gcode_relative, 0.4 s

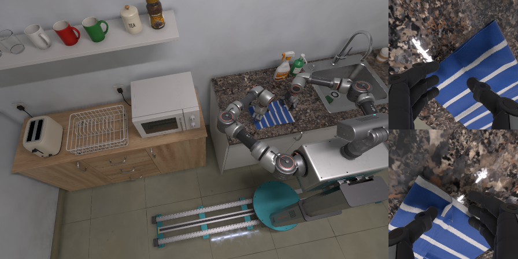R 600 -98 934, -2 -2 -100, -72 -69 3, 46, tips 0 -33 145, 23 31 147, 0 31 147, -23 31 146. L 545 155 969, 7 -1 -100, 76 -65 5, 42, tips 0 30 144, 23 -29 147, 0 -29 146, -23 -29 146. Base. Camera -165 688 2270, 47 -4 -88, -19 -98 -5

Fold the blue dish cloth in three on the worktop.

T1 G91 G1 X-26.0 Y-23.0 Z-4.7 A0.0 B0.0 C0.0 S46.3
T2 G91 G1 X-58.4 Y9.4 Z2.4 A-0.1 B3.0 C-2.5 S43.8
